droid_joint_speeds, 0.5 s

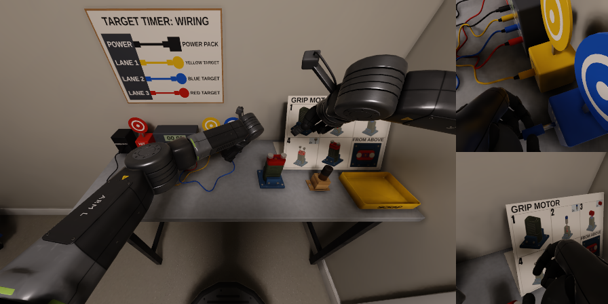R joints 129 54 -103 123 -110 85 -57, 487 -206 252, 33 33 -88, 71 -70 0, 15, tips 17 26 106, 17 68 108, 7 43 74, -10 41 66, -21 39 59. L joints 86 -6 -85 52 54 -97 159, 620 -26 31, 40 -28 -87, 5 -94 32, 1, tips 17 -35 106, 19 -57 107, 7 -44 64, -10 -43 57, -22 -42 52. Torso joints 256. Base. Head 0 38. Camera 114 -2 502, 74 0 -67, 0 -100 0

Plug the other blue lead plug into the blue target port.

[0.00, 0.00, 0.00, -0.01, 0.00, 0.00, 0.00, 0.84, 0.000, 0.000, 0.000, 0.000, 0.000, 0.000, 0.000, 0.000, 0.000, 0.000, 0.000, 0.000, 0.000, 0.000, 0.000, 0.01, -0.08, 0.00, -0.20, -0.02, 0.07, -0.10, 1.00, 0.002, -0.002, -0.001, 0.002, 0.004, -0.002, 0.000, -0.003, -0.003, 0.000, 0.000, 0.000, -0.002, 0.000, -0.001, 0.000, 0.000, 0.000, 0.000, 0.00, 0.00]
